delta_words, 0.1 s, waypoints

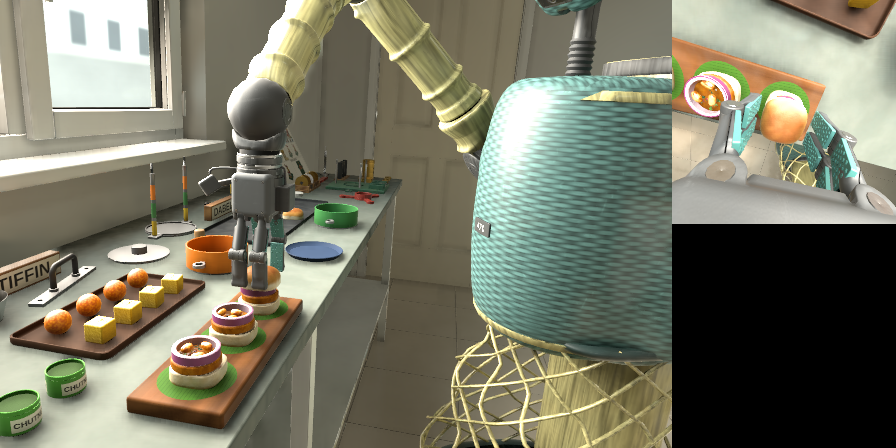R -103 248 691, 1 100 1, 20 -1 98, 67. Camera 331, 1 24 97, 100 -5 0

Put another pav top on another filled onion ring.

R left 1 up 21 away 3 tipaway 0
